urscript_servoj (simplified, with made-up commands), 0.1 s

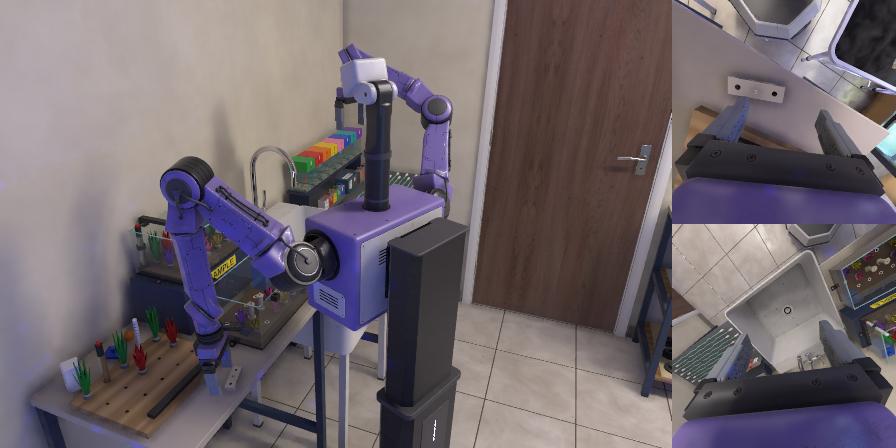R joints 160 37 39 68 77 145 137, 473 -346 538, 0 0 -100, 0 100 0, 94. L joints 145 26 -26 139 -45 -6 54, 251 362 34, -7 -7 -100, -66 75 0, 94. Torso joints 786. Base. Camera -699 858 929, 66 -63 -41, -70 -72 -1
right: servoj([2.7929, 0.6433, 0.6800, 1.1836, 1.3501, 2.5365, 2.3886])
right: rq_move(0)
left: servoj([2.5244, 0.4568, -0.4469, 2.4326, -0.7874, -0.1027, 0.9402])
left: rq_move(0)
set_torso([0.786])
set_base([0.000, 0.000, 0.0000])

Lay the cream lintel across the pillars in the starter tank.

right: servoj([2.7916, 0.6417, 0.6806, 1.1819, 1.3507, 2.5367, 2.3886])
left: servoj([2.4341, 0.3353, -0.2894, 2.4335, -0.7122, -0.0556, 1.0210])
set_base([0.000, 0.000, -0.0003])
